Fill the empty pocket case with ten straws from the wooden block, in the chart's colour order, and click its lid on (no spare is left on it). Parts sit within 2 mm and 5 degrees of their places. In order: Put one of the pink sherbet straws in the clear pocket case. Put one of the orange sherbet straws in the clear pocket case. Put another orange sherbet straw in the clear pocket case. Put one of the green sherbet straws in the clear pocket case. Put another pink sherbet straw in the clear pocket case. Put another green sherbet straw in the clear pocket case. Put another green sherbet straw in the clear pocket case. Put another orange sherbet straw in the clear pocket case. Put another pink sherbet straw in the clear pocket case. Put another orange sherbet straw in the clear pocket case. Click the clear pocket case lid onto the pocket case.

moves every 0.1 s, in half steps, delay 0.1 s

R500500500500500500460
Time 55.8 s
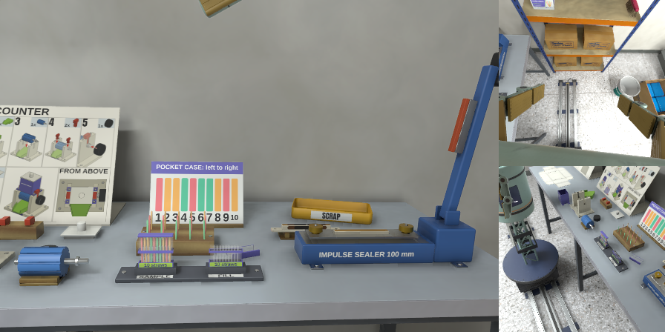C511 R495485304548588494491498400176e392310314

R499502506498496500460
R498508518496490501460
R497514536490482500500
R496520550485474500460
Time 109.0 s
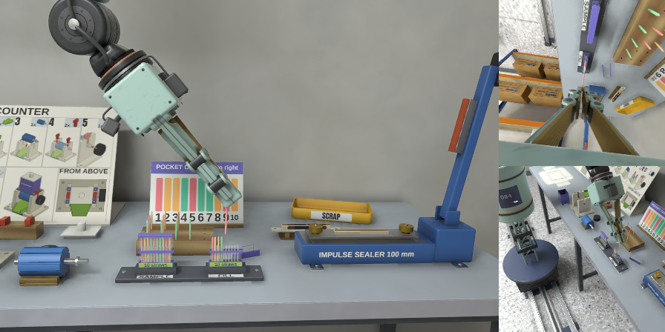C511 R492543424564577506491500600003e424362406

hold
R496504499499500496500
R494510500498500493500
R496522501
R498528500
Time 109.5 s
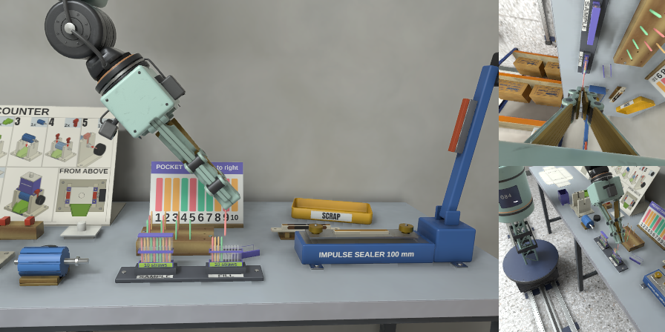C511 R491544424566575505491501600003e423364408

R500530500
R500532502
R500540500
R500546500
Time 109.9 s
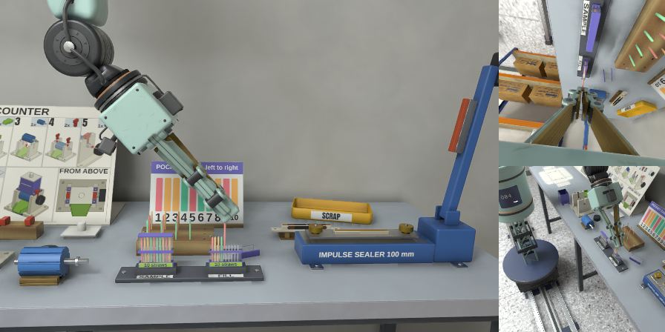C511 R491550424566575505491501600003e426370412

R498540500
R498526500500500500506
R498512500
hold
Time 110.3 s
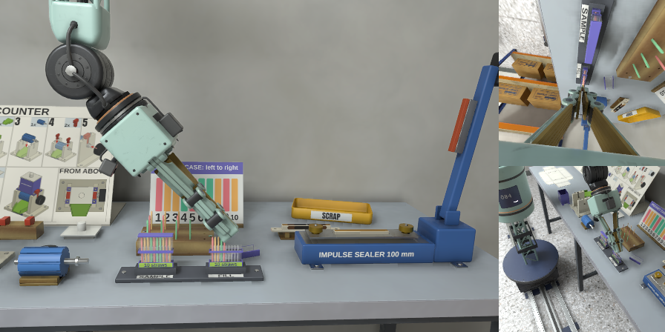C511 R491559424567574505491501600003e430378415

hold
R500496500
R500480500
R497464505502500500495
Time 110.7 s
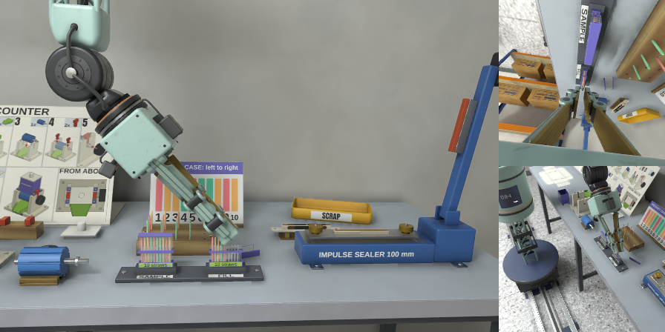C511 R491559424566575505491501600012e430378415

R476462529508500502500
R456474559514500503500
R441486580519500505500
R438500583521500505500
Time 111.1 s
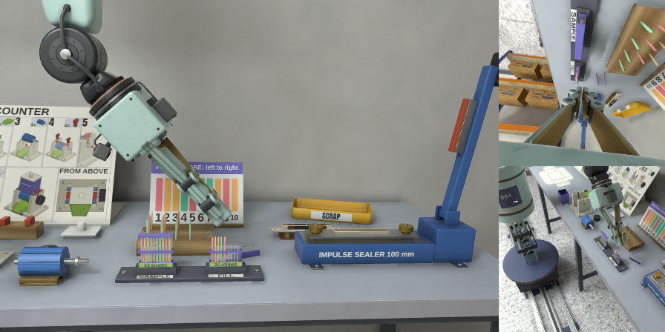C511 R486552430566575509491496600004e423371416

R445512573519498505500
R457522557516498504500
R476524531
R491524512
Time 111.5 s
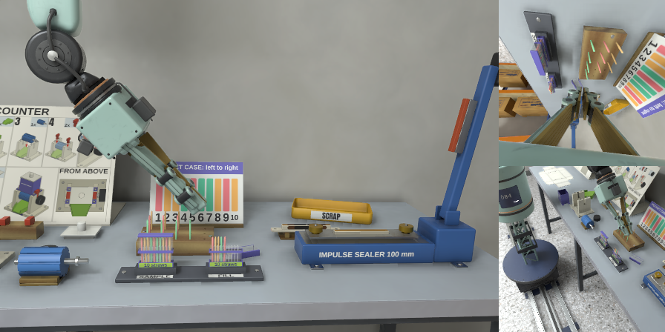C511 R474554446563575519492482598004e415372424

R498516501
R500506500
hold
hold
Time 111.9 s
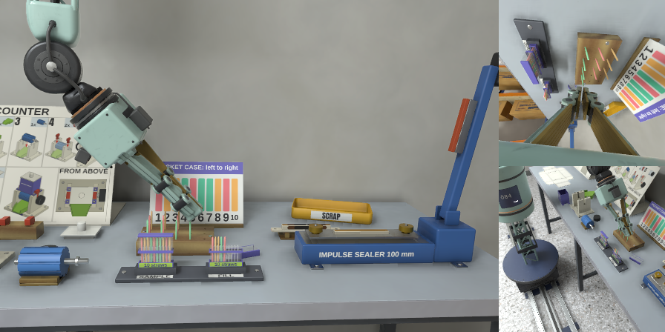C511 R473557447563575520492481598004e416376426

R500508502502500500500
R500514502
R500516500
R500512500
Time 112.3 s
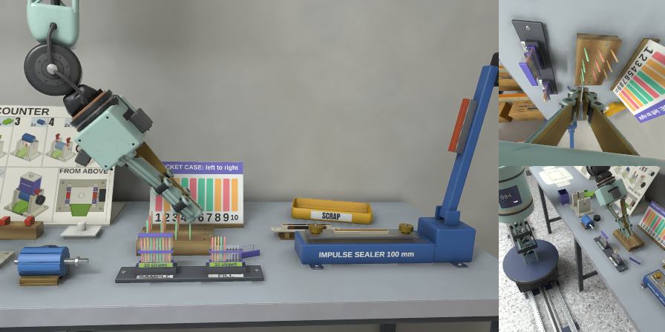C511 R473558448563575520492480598004e417377427

R500510500
R500510500
R502506500
hold
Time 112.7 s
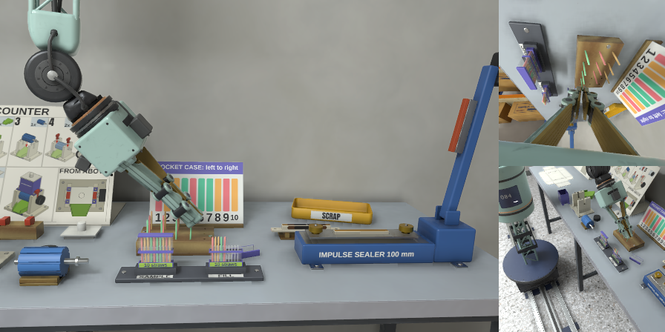C511 R473561448563575521492480598004e418379428

R502502500494500500500
R500500502486500499500
R499498504482500498500
R499498504482500499500
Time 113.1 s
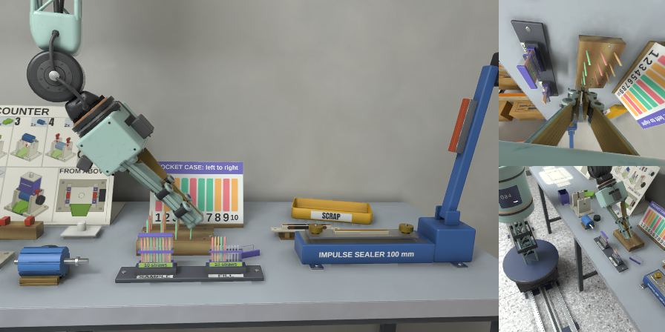C511 R473561448563575517491485598004e416379429

R501498502482502499500
R500500502484502498500
R497500503490500498500
R498500500496500499500
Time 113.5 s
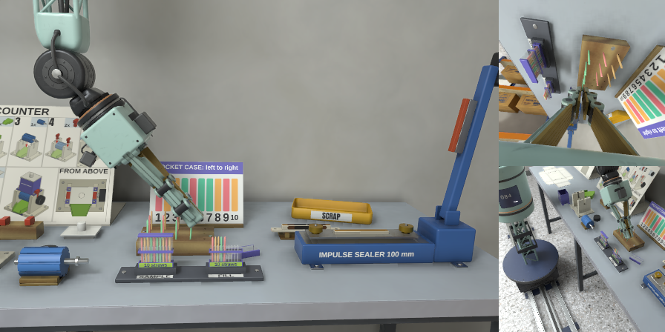C511 R473561448564577507491498600004e412378432

hold
R500500500
R500500500502500500500
R500500498510500500500
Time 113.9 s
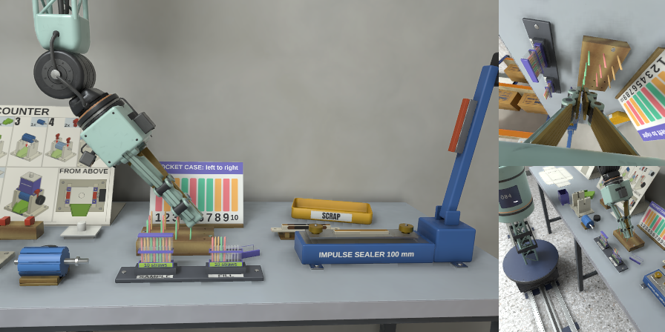C511 R473561449564577506491499600004e411379433

R501500496518500501500
R503502497520500501500
R500502498518500502500
R498502500512500503500
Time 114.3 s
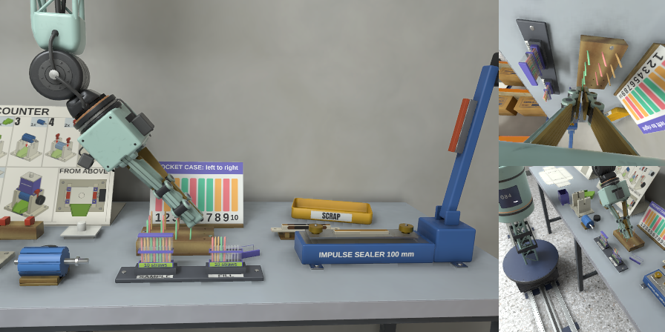C511 R473561448564576514492489599004e414379430

hold
hold
hold
R502500500496498499500
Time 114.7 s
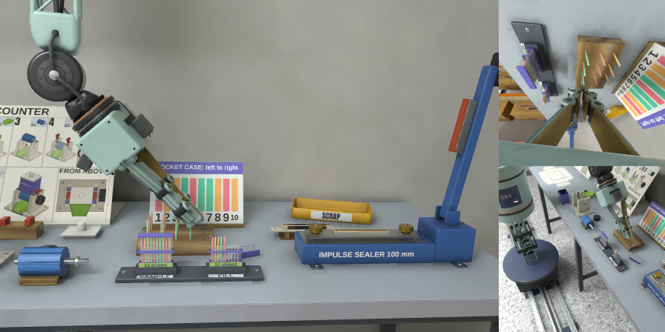C511 R473561448563576517492484598004e416379429

R501500502492498498500
R500500502490500500500
R498498501490500500500
R500498502492500500500
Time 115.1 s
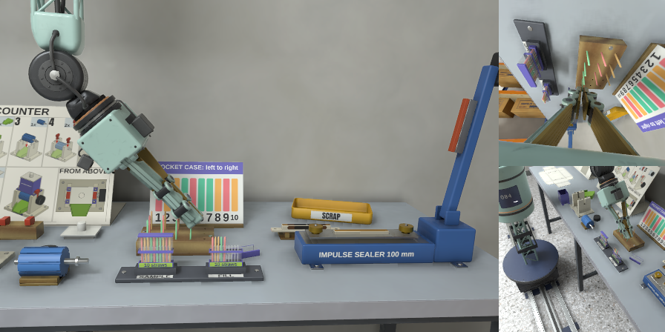C511 R473561448563576514491489599003e415379430

R500500502492500500500
R500500502492502498500
R500500502492502498500
R500498502492500500500
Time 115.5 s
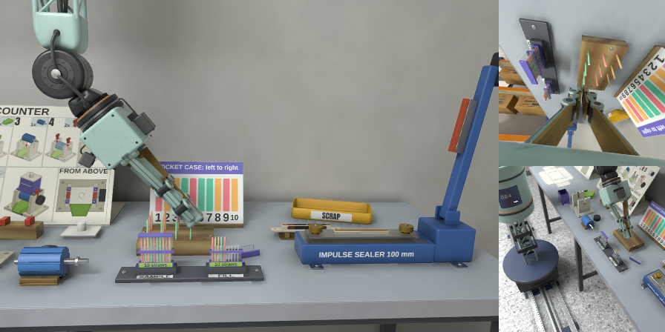C511 R473561448564577510491495599003e412378431

R500498500494500500500
R500500500496500499500
hold
hold
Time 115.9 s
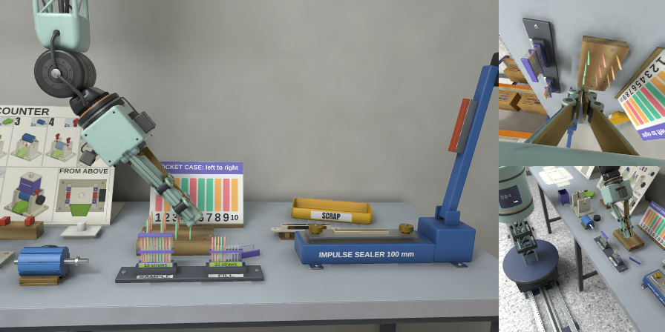C511 R473561449564577506491499600003e411378433

hold
R500482500
R500460498
R501434496
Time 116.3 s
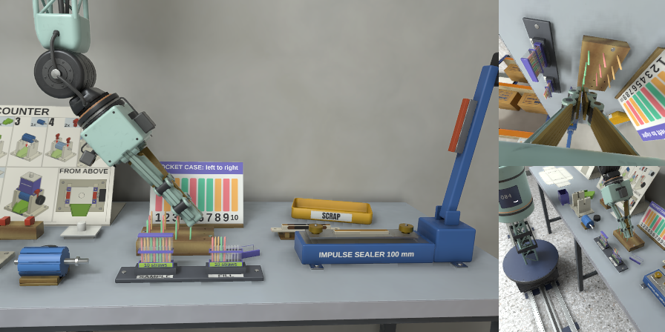C511 R473559449564576506491500600003e410377432

R508420492
R528428470
R548450442
R562478425
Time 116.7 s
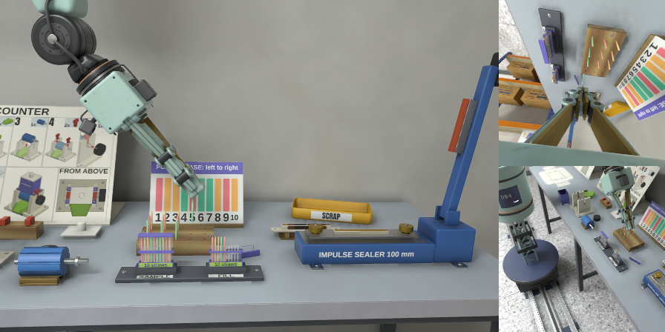C511 R475544446564576506491500600003e408364423

R563496423
R558502432
R548506442
R531506460
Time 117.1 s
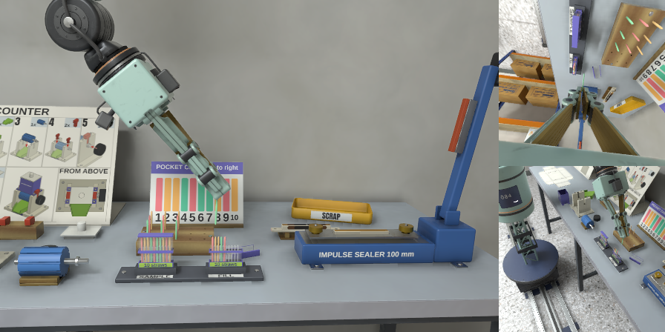C511 R488542430564577507491499600003e419360410

R516508479
R506506491
hold
hold
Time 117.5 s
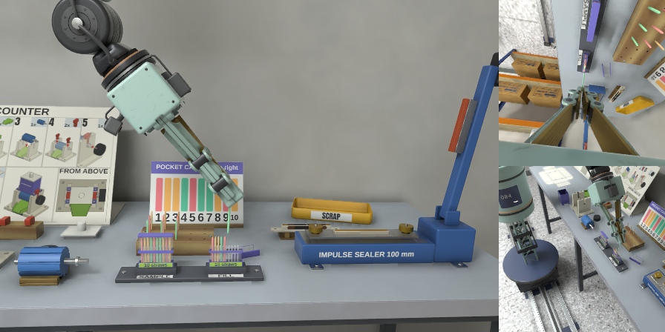C511 R493543424564577507491499600003e424362405

hold
hold
R498502501499500496500
R494506500498500491500
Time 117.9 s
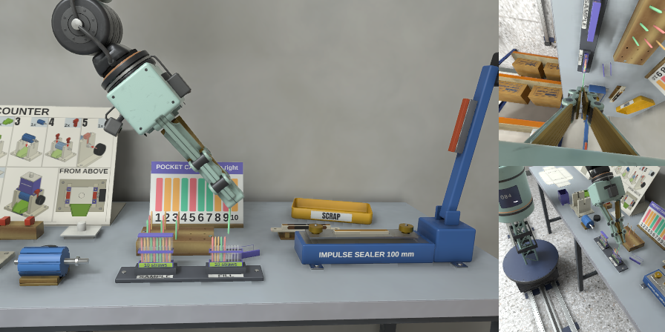C511 R493543424564577506491500600003e424362406

R494518500
R498528500
R500532500
R500532502
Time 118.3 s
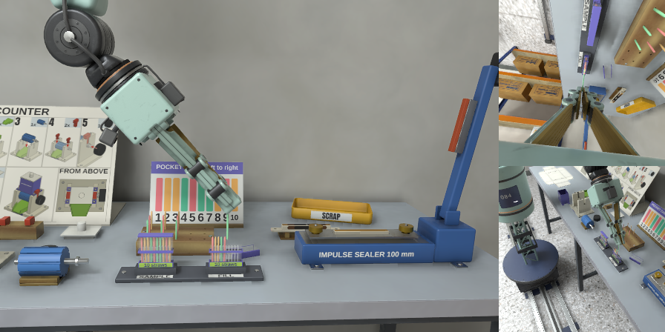C511 R492547424567574506491501600003e425367410

R500538500
R500546500
R500544500
R498530500500500498506
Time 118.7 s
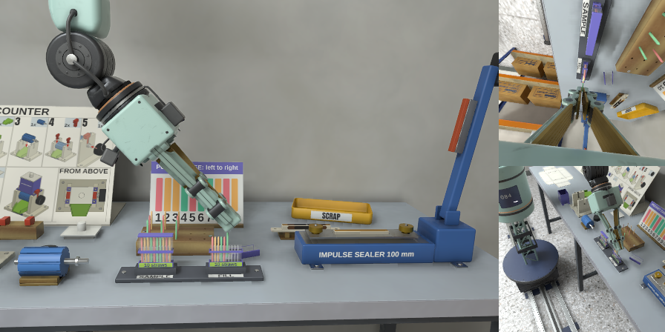C511 R492555424567574505491501600003e429375414

R498514500
hold
hold
R500498500
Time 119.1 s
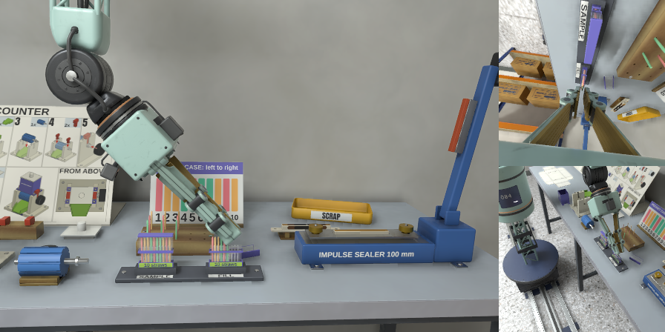C511 R492559424568573505491501600012e430379416

R500484500
R496470501500500502495
R479462517503500503500
R460466537507500504500
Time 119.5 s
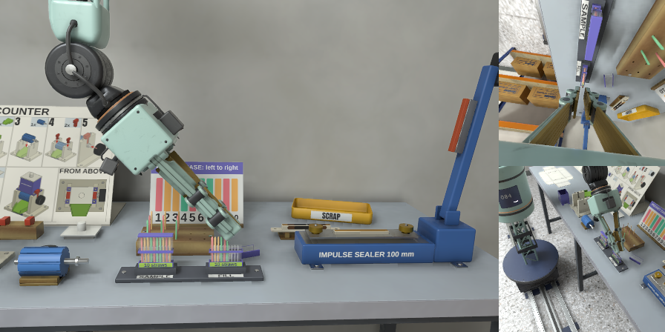C511 R491556424567574506491501600011e429376414

R441480555512500503500
R431494563514500503500
R426504566513500505500
R431506563513500505500
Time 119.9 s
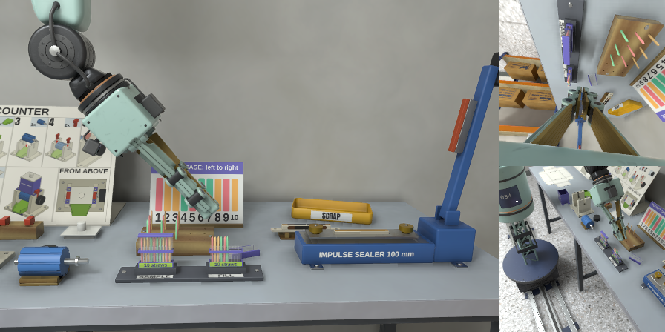C511 R480551435565575511491493599004e419370419

R444512550511500505500
R460522537509500504500
R479526519
R494522507
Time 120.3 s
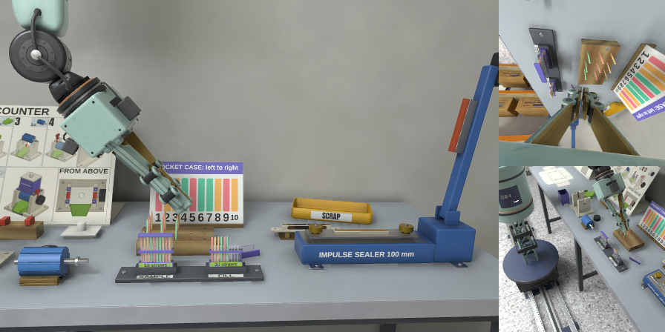C511 R467554446564575516492485599004e411372428

R502512500502498500500
hold
R500500500
hold
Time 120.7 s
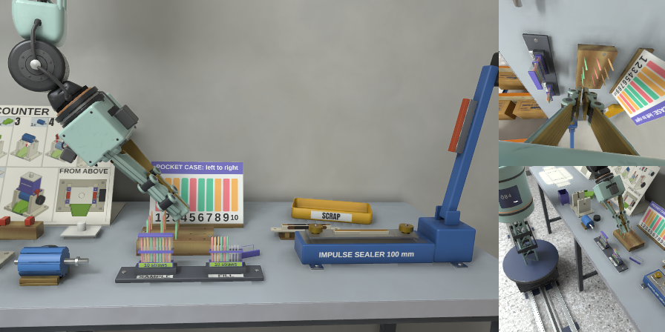C511 R467557447563575518492484598004e411375430

hold
R500508502
R500514502502500500500
R500516502
R498514501
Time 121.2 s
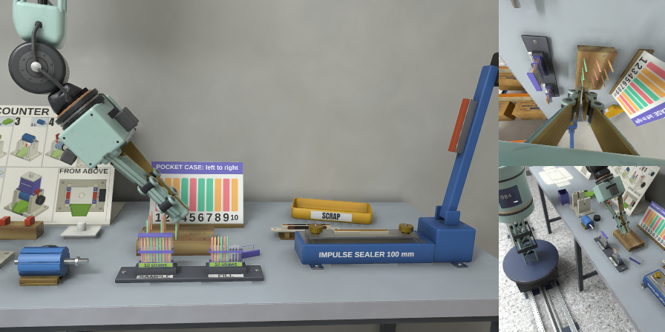C511 R466558447563575518492483598004e412376430

R498510501
R500510502
R500506500
hold
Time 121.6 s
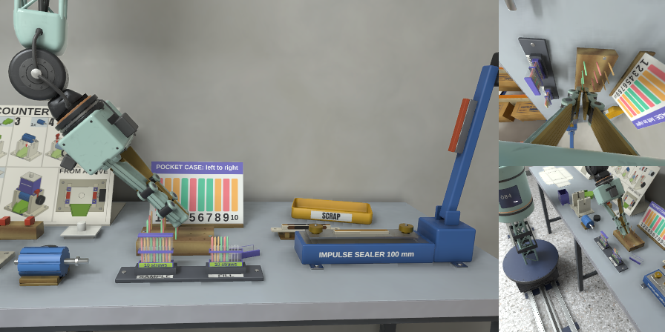C511 R466560447563575518492483598004e413379432

R500502500496498501500
R500500500490500500500
R500498502488500499500
R499498504490500500500
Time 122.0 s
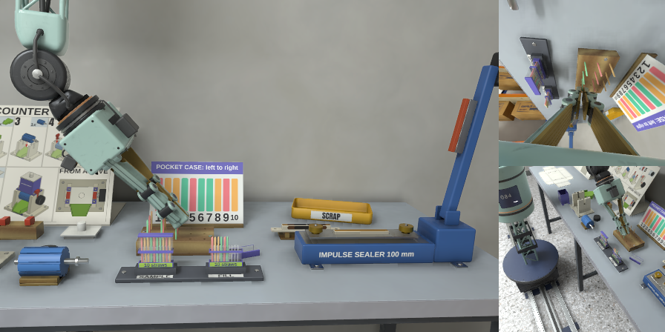C511 R466561447563576516491486599003e412379432

R500498502492500500500
R500500502492500500500
R500500502492500498500
R500500502492500498500
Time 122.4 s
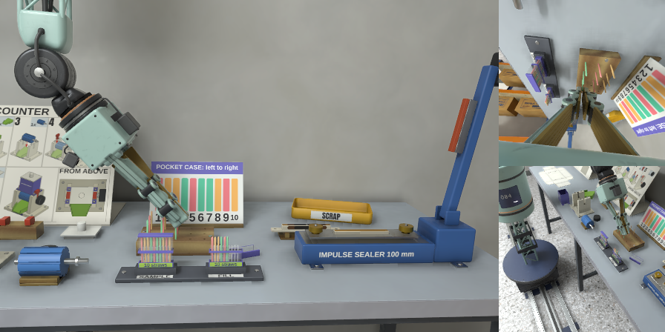C511 R466561448563577511491493599003e409378434

R500500502492500500500
R500498500492502500500
hold
R500500500498500500500
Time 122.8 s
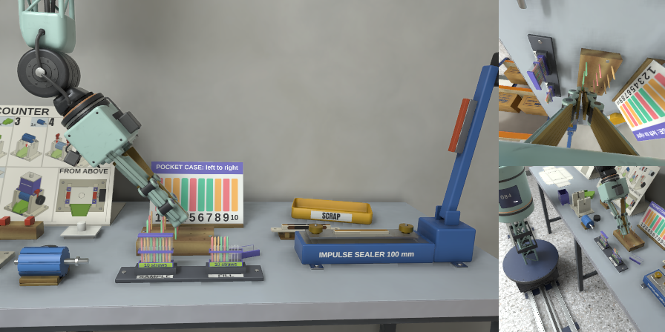C511 R466561448564577506491499600003e407378435

R500500500
hold
hold
hold
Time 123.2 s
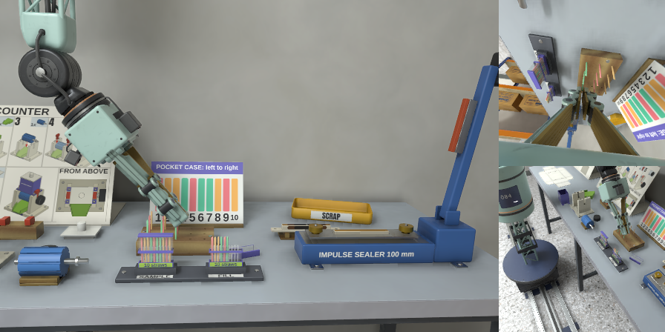C511 R466560448564577506491500600003e407378435

R500484500
R500466498
R500442498
R505430495
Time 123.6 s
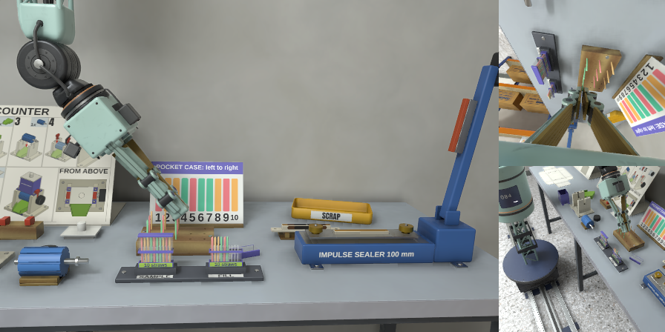C511 R466555448564577506491500600003e406374434

R523428481
R545440462
R565468446
R573492440
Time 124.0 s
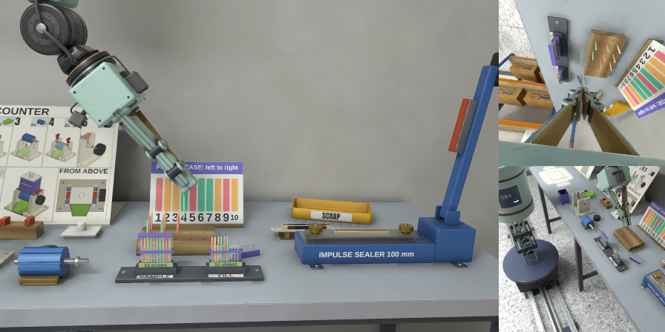C511 R473542442564577506491500600003e405361423

R575502438
R570502441
R560502449
R548504458
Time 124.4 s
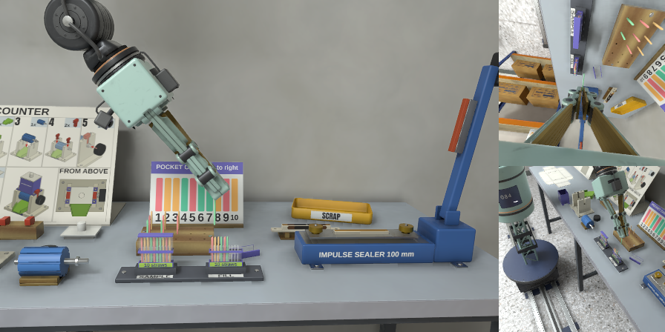C511 R488542429563577506491500600003e418360411

R532506473
R518506484
hold
hold
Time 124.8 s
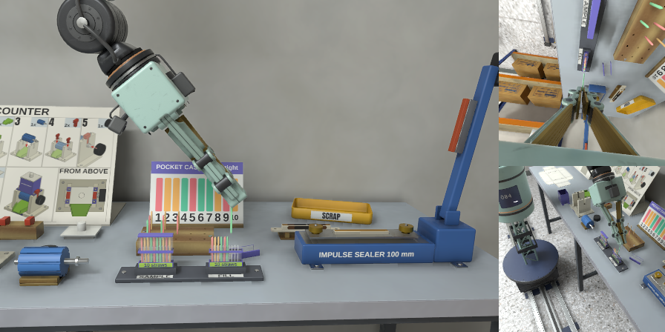C511 R494543424563577506491500600003e424361405

hold
hold
hold
hold
R498510500499500498500
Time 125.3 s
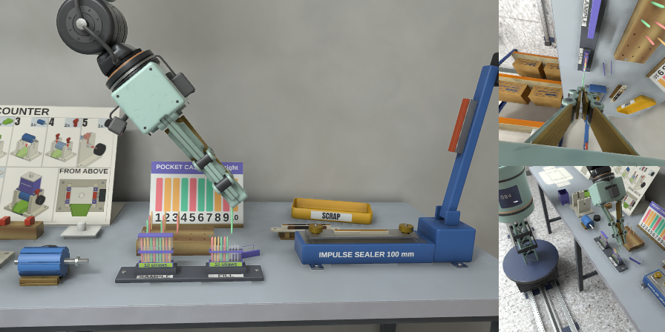C511 R494543424564577506491500600003e424362405

R496518499499500496500
R496524501
R498524500
R498530500
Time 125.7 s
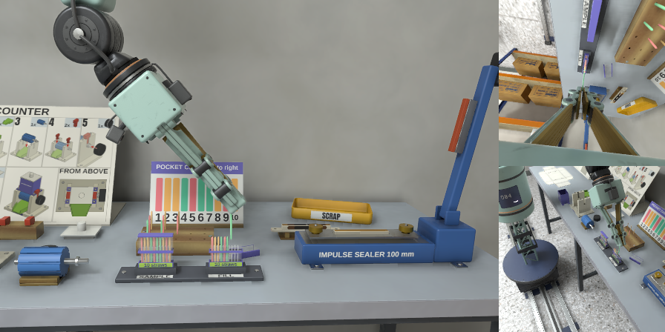C511 R494546424565576505491500600003e426365408

R500534500
R500538500
R500542500
R500538500
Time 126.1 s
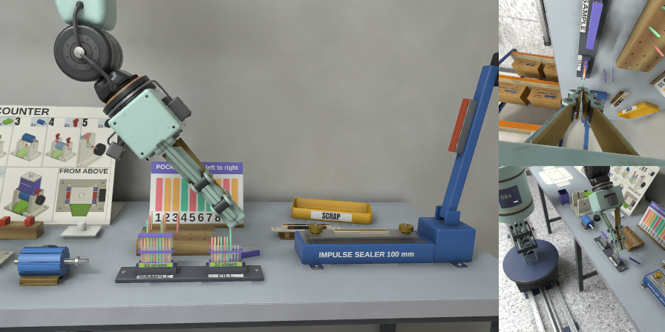C511 R494553424565576505491500600003e429372411

R500524500500500500506
R498510500
hold
R500500500
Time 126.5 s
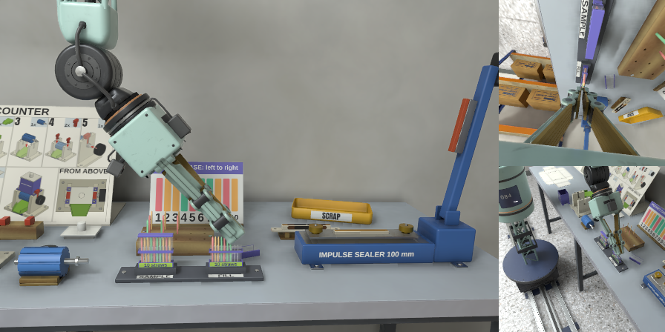C511 R494559424565576505492500600009e431377413

R500496500
R500484500
R497468503500500500495
R482462524502500500500
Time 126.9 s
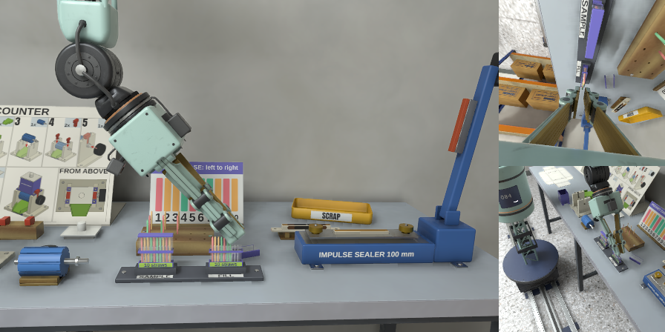C511 R493558424565576505491500600012e431376413

R465468549506500501500
R450482568508500502500
R442496576510500502500
R438502583510500500500
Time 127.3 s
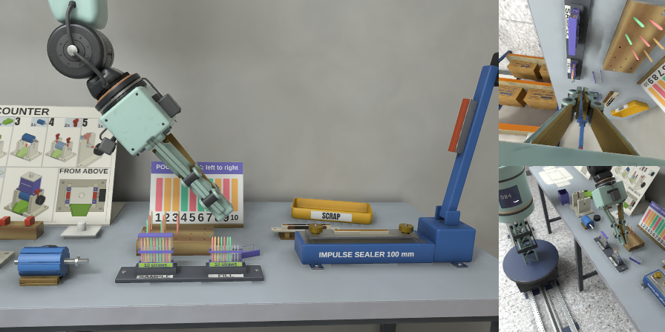C511 R487551433565576508491497600004e422370416

R438502583510500500500
R438502581512500503500
R442504576512498503500
R451512564510498502500
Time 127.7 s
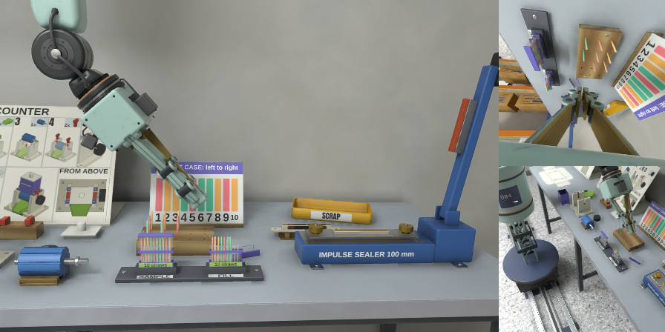C511 R473552451564576513492489599004e410371428

R466522547508498502500
R483524525
R494520509
R500512502
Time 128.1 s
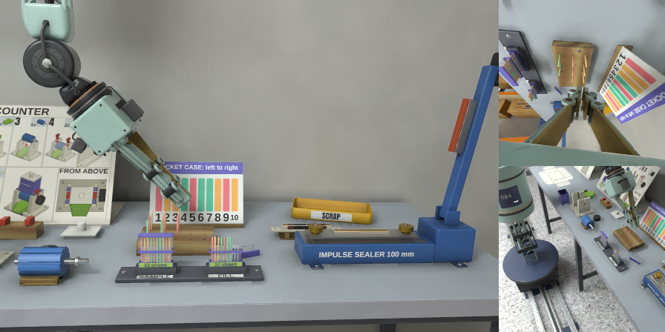C511 R465555462564575517492485598004e403374435

hold
hold
hold
R498500500
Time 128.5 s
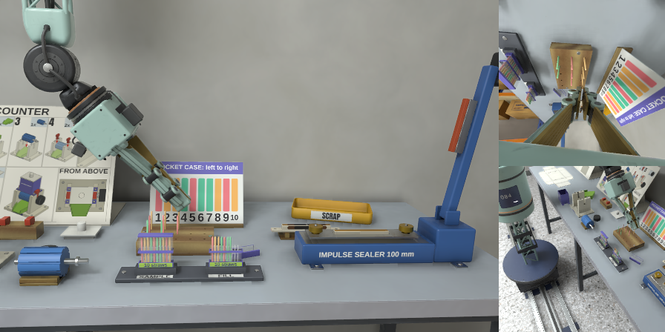C511 R465557462563575518492484598004e404376436

R498502500502500500500
R498508500
R500514502
R499516504
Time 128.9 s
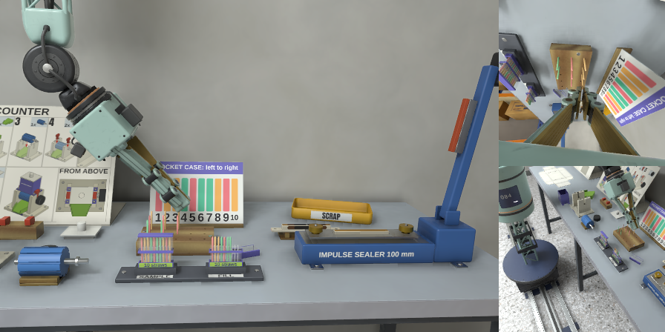C511 R465558462563575518492483598004e404376436

R500514502
R500510500
R500508500
hold
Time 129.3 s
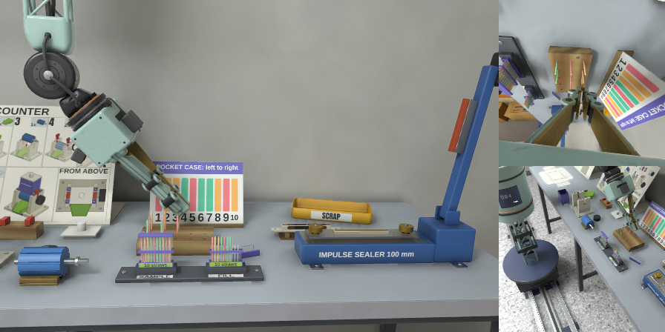C511 R465560462563575518492483598004e405379437

hold
R500502500496500501500
R500500502492500500500
R500500502490500500500
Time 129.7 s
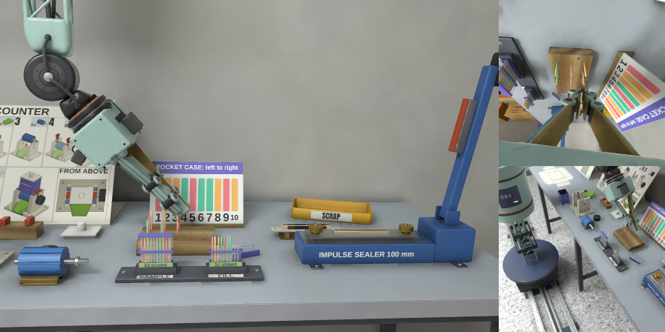C511 R465561462563576518491484598004e405380438

R500498502490500500500
R500498502490500500500
R500500502490500500500
R500500502492500498500
